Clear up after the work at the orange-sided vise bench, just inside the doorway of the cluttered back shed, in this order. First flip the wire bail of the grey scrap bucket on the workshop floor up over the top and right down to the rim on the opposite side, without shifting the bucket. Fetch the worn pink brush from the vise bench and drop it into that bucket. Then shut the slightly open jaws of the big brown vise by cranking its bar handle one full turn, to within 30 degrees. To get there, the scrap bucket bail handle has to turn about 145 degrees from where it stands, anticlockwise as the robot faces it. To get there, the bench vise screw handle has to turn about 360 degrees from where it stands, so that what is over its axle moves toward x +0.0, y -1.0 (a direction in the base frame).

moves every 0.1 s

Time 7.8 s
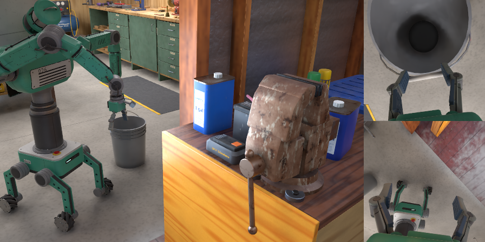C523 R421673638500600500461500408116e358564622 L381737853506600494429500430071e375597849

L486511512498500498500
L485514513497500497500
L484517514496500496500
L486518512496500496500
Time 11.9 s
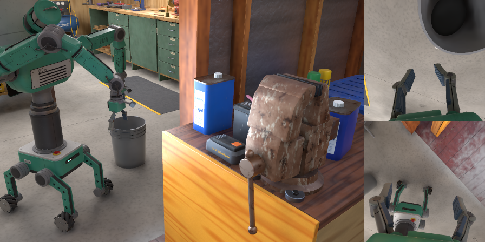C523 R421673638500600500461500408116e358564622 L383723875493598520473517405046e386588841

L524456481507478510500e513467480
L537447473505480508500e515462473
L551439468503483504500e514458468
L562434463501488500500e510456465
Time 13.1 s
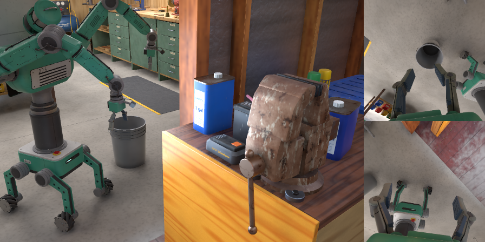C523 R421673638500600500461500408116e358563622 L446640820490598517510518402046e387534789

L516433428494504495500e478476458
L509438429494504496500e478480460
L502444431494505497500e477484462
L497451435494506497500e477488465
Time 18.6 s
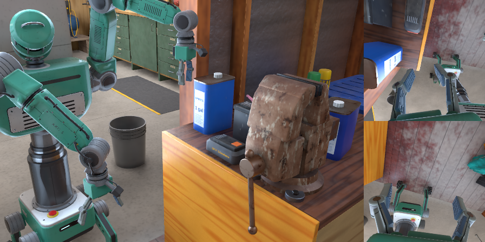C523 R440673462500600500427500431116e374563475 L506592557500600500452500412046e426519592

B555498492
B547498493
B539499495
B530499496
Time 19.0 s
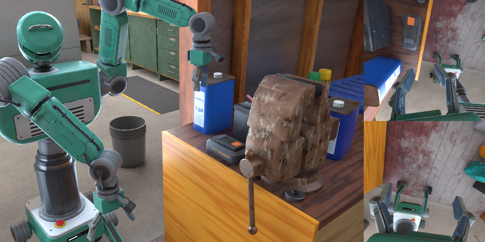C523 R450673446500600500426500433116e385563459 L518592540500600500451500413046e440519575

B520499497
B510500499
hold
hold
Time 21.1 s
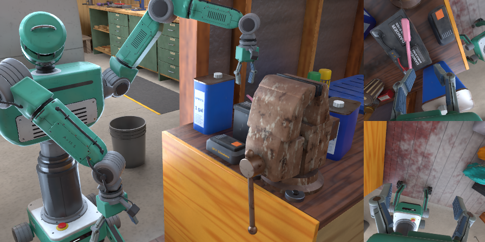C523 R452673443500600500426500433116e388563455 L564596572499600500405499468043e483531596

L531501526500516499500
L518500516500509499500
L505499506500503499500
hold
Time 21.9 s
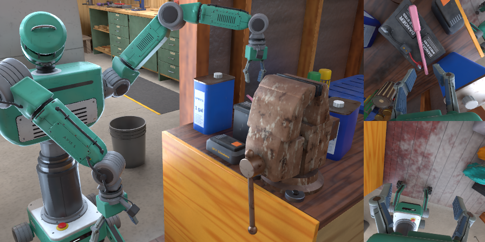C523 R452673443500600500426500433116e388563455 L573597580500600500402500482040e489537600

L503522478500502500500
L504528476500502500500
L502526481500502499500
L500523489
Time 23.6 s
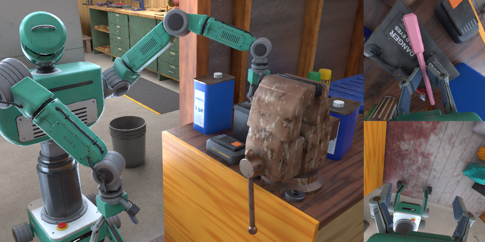C523 R452673443500600500426500433116e388563455 L575618569500600500401500485012e495543594

L498494500
L498477500
L498458500
L495449498
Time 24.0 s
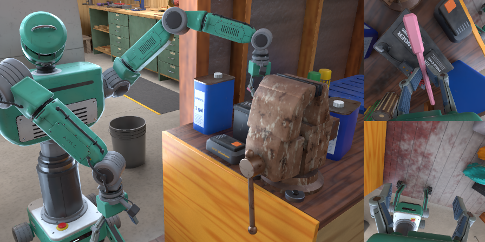C523 R452673443500600500426500433116e388563455 L575607569500600500401500485012e494541594

L489451495500499500500
L477462487500496500500
L464474479500494500500
L455486474500494500500
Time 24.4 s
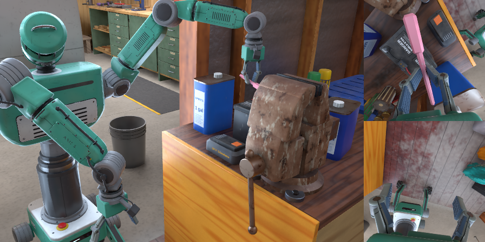C523 R452673443500600500426500433116e388563455 L564593563501600500402501479012e485534592

L452494473500493500500
L451498473500493501500e468481486
L452498472500493501500
L452498472500493501500
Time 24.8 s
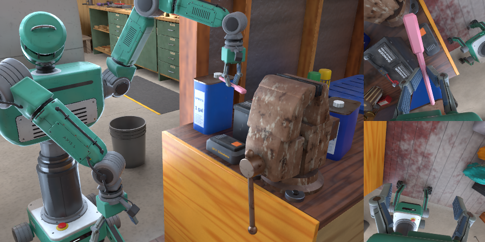C523 R452673443500600500426500433116e388563455 L544593550501600500405501469012e470524587

L451498472500493500500
L451498473499493500500
L452497472499492501500
L452498472500492501500
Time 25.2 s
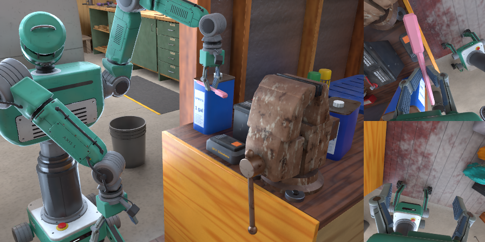C523 R452673443500600500426500433116e388563455 L524593538501600500409500459012e454519582

L455498474500493501500
L471498484
hold
hold
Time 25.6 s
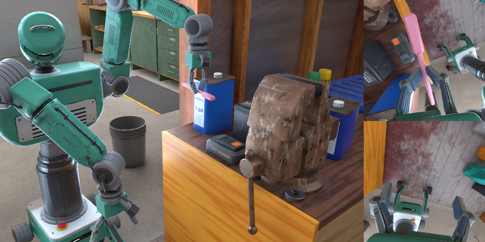C523 R452673443500600500426500433116e389563455 L514593532500600500411500454012e445517578

hold
hold
hold
B498500500
B491500501
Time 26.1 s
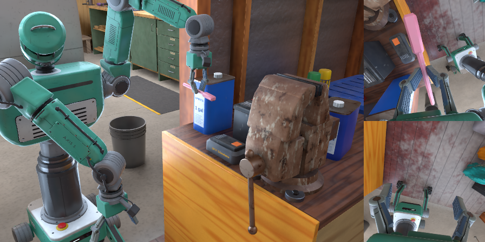C523 R452673443500600500426500433116e388563455 L515593532500600500411500454012e446517579

B480500503
B470500505
B460501507
B452501508
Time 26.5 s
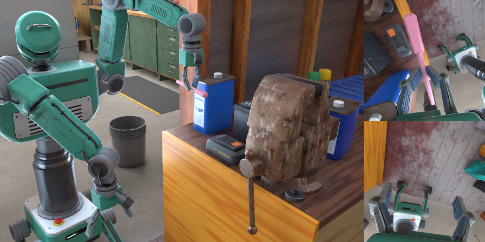C523 R446673453500600500427500432116e382563464 L507593543500600500412500453012e438517589

B444501509
B438501509
L498497500500500499500 B434501510
B432501511
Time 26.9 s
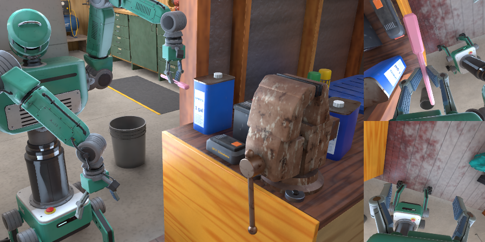C523 R432673474500600500429500430116e367563484 L490593566500600500413500451012e419517610

B431500511
B431500511
B434501511
B439501510
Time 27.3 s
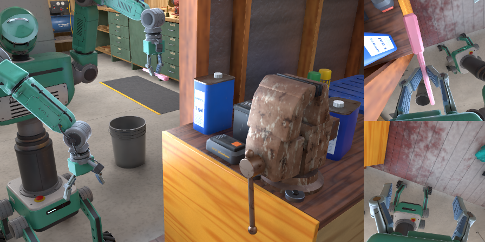C523 R414673498500600500431500428116e350563505 L470592592500600500415500448012e398517633

B444501509
B451501508
B460501506
L499499499 B469500505
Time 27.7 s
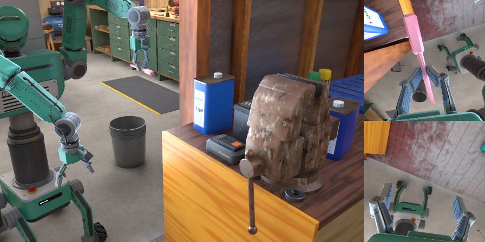C523 R402673515500600500433500426116e337564521 L455592610500600500416500446012e382517649

B479500503
B490500502
B495503503
B492510510
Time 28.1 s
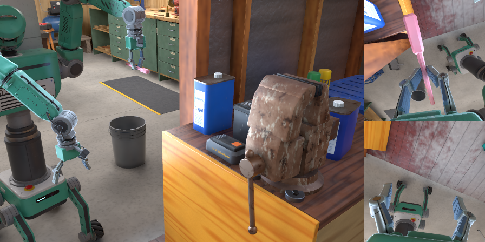C523 R398673520500600500433500425116e334564525 L451593615500600500416500445012e378517654

B483520519
B475530527
B468537534
B462542540
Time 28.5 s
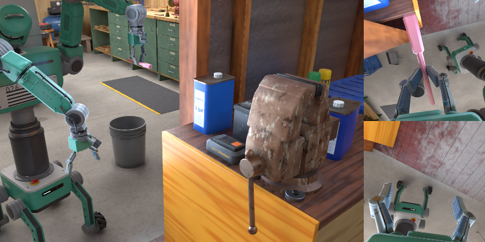C523 R406673542500600500439500421116e341563543 L451592641501600500421501439012e375517675

B457545545
B455547547
B456547547
B458545546
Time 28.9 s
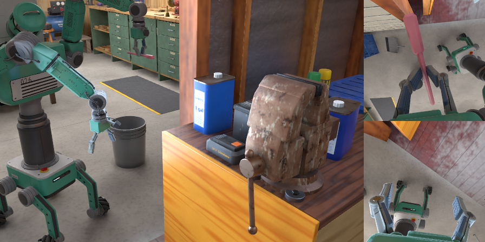C523 R414673584500600500451499413116e350563575 L446593689500600500430500429012e366517711

B461542542
B466537537
B472530530
B480521521
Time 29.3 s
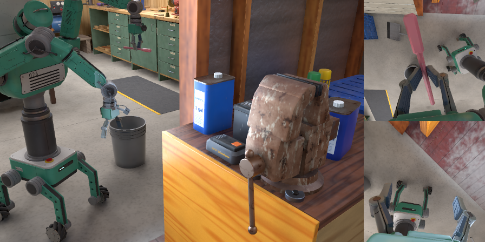C523 R417673618500600499461499408116e354563602 L437593726500600499438500422012e354517738

B489512512
hold
hold
hold
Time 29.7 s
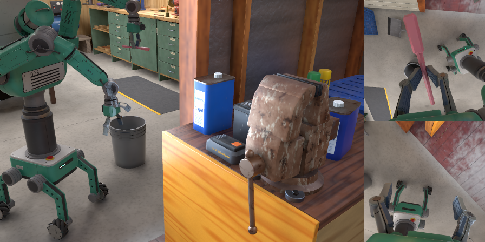C523 R417673624500600500463500407116e354563606 L434593731500600500440500420012e351517742

hold
hold
hold
hold
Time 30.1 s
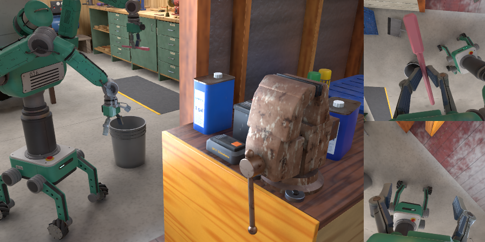C523 R417673624500600500463500407116e354563607 L434593732500600500440500420012e352517743

hold
hold
L498515513500497500500
L499533526500494500500
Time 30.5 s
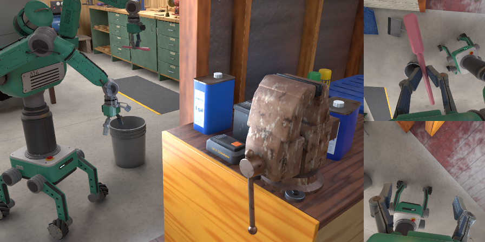C523 R417673624500600500463500407116e354563607 L434595734500600500441500419012e353517744

L499542532500492500500
L499541532500492500500
L498539532500492499500
L498539532501492499500
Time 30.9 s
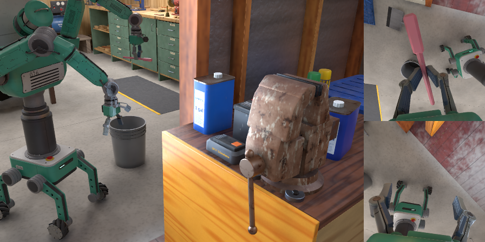C523 R417673624500600500462500407116e354563607 L434614747500600499451499413012e359519749

L498539532501493500500
R499498499500500499497 L498538532501493500500
R501498496499498493500 L498537533500493499500
R503497493499495486493 L497537534500493499500
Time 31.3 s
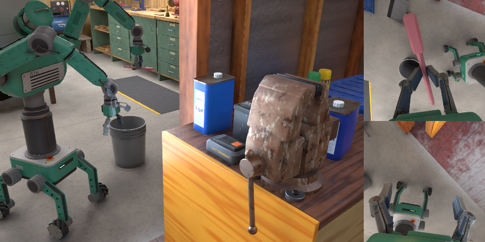C523 R417673623504600499464501407114e354562607 L434631762500600500460500408012e368523755

R503496492499494482500 L497537535501493500500
R504495491499495481497 L498536535501492500500
R504495492498495482500 L497536535501493499500
R503495492498495482497 L495536535500493499500
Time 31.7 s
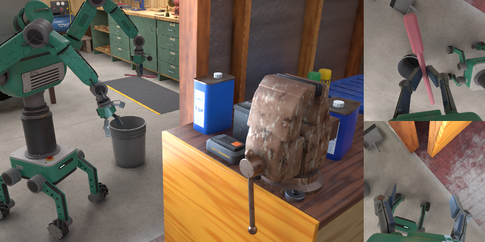C523 R420672620530595499473508404106e350555610 L433648777500600500471500404012e378529764

R503496492498494482500 L492537534500493499500
R503496492499494483500 L491534532501493500500
R502496495500497489500 L493520519501496500500
Re501501503 L497505506
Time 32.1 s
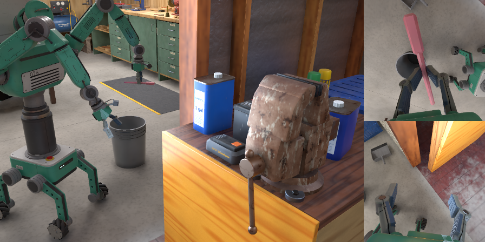C523 R421671617550587501482512402103e348552619 L430662789500600500479500402012e385537774

hold
Re501502494
hold
Re501502495
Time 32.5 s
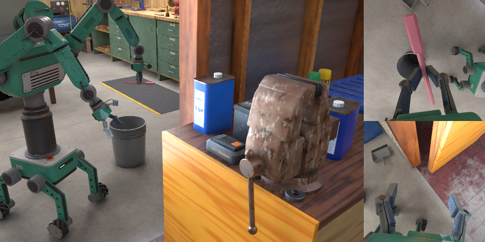C523 R421671617551586501481512402103e348552617 L430662789500600500479500402012e385537773

hold
R499499499e501502495
Re501502495
R499499499499499498496e501502491 L497502504500499500500
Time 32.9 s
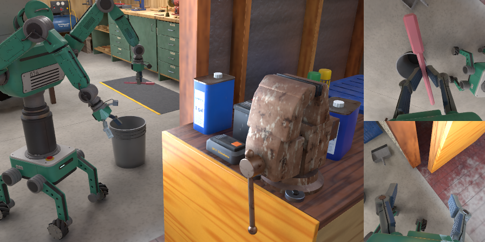C523 R421671617550586501481512402103e348552615 L430662789500600500479500402012e385537773

R501497496499497491500e501504478 L491517516500496500500
R502496492499495485493e500507465 L485531527500494500500
R503496492499494482500e500511460 L481537531500493499500
R503495492498495482500e500515460 L479536530500493499500
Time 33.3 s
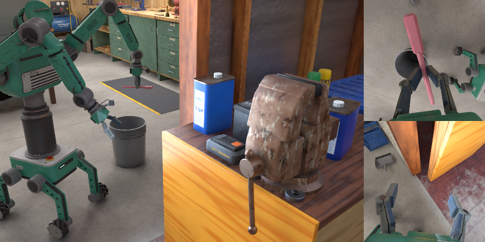C523 R422670615565576503490513401097e348554602 L425674799500600500487500401012e389543783

R503495492498495482495e500518461 L477536529500493500500
R503495491499494482493e500521464 L476536528501493500500
R503495492499494482500e500523467 L476536527501493499500
R503495492499494481497e501525470 L475536526501493499500
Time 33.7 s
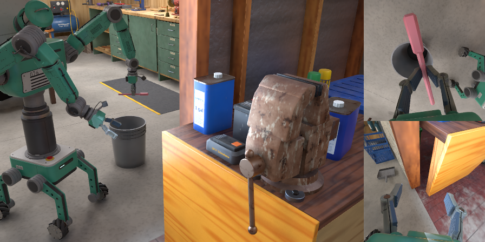C523 R424669611582557508501512401089e348561587 L415690811500600500497500400012e391555796

R503495492499494481500e501527473 L474537525500493500500
R503496491499495482497e501527476 L474537525500493500500
R503496491499495482500 L474538524500492500500
R503495492498494482496 L474538522501492500500
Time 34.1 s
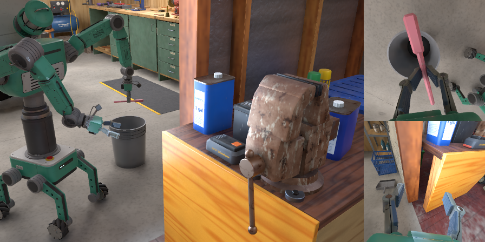C523 R426667608593533514512509401083e348572576 L404707821500600499508499400012e390570810

R503495492498494482500 L474539522501493500500
R503494492499494481497 L474539521500493499500
R502495492499494481500 L472539521500492499500
R501496493499495484500 L476533519501493499500
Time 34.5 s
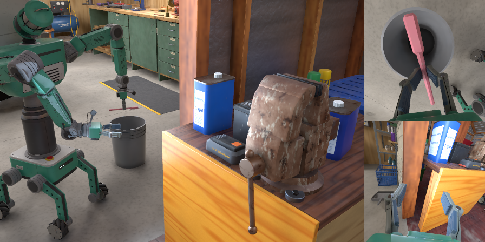C523 R428665605597508522522502402076e348583570 L393725831500600499519499402012e384587822

R500497495500497491500 L486518511501496500500
R499498498
hold
hold
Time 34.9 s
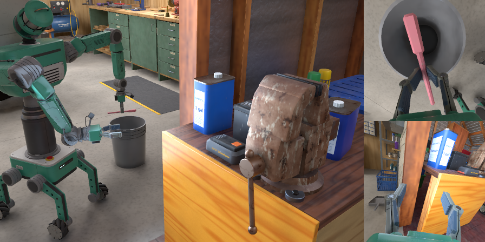C523 R428665604597500525525500403076e348587569 L389730833500600500523500403012e382592825

hold
hold
R499498500
R499497500 L500498500
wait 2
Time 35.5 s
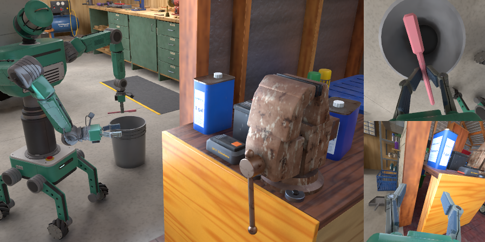C523 R428665604597500525525500403076e348587569 L389730833500600500523500403012e383592825

L506512502
L514526503
L515533504
L514531503
